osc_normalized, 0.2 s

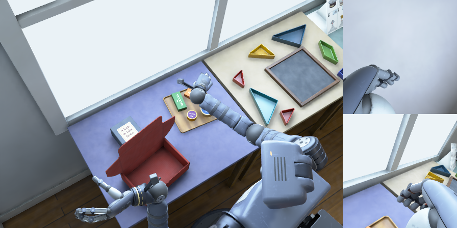R 687 -333 128, 38 -16 -91, 23 -94 26, 64, tips 15 8 124, 21 86 126, 4 87 125, -12 87 122, -28 89 109. L 438 431 546, 86 48 17, 51 -83 -22, 96, tips 15 12 123, 21 -106 124, 4 -106 125, -13 -107 122, -28 -104 102. Base. Camera 63 472 1603, 34 -35 -87, -68 -74 3

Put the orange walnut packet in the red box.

[0.019, 0.043, -0.116, 0.135, 0.000, -0.015, -0.33, 0.000, 0.000, 0.000, 0.000, 0.000, 0.000, 0.000, 0.000, 0.000, 0.000, 0.000, 0.000, 0.000, 0.000, 0.000, 0.000, 0.000, 0.000, 0.000, 0.000, 0.000, -1.00, 0.000, 0.000, 0.000, 0.000, 0.000, 0.000, 0.000, 0.000, 0.000, 0.000, 0.000, 0.000, 0.000, 0.000, 0.000, 0.000, 0.000, 0.000]
